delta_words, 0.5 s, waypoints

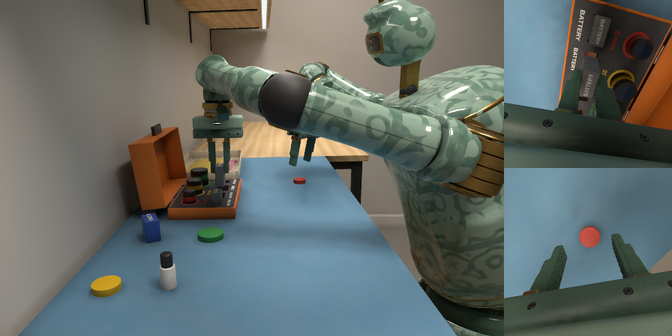R 130 237 1036, -16 98 14, 67 0 75, 60. L -81 212 858, -1 100 -2, -100 -1 3, 19. Base. Camera 1087, -1 24 97, 100 3 0

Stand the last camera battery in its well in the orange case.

R near 1 L left 2 down 18 tipaway 0 close 12 B500501500
